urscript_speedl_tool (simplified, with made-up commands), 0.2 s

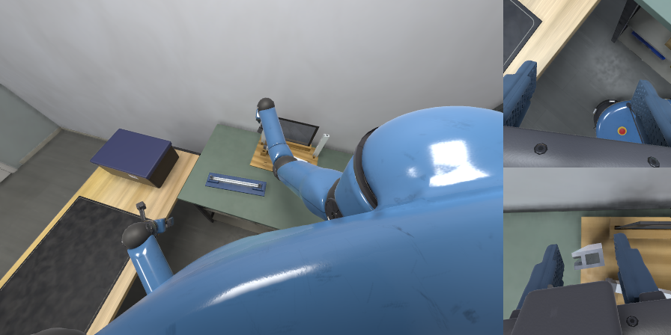R 78 714 720, 6 87 49, 99 0 -13, 52. L -401 757 158, -23 91 35, 96 16 24, 94. Base. Head -26 60. Camera 1720, 0 87 50, 100 0 0

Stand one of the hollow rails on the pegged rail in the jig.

right: speedl(in_tool([-0.017, 0.001, 0.032, 0.00, 0.00, 0.00]), a=5)
right: rq_move(113)
left: speedl(in_tool([0.000, 0.000, 0.000, 0.00, 0.00, 0.00]), a=5)
left: rq_move(0)
set_base([0.000, 0.000, 0.00])
set_head([0.00, 0.00])
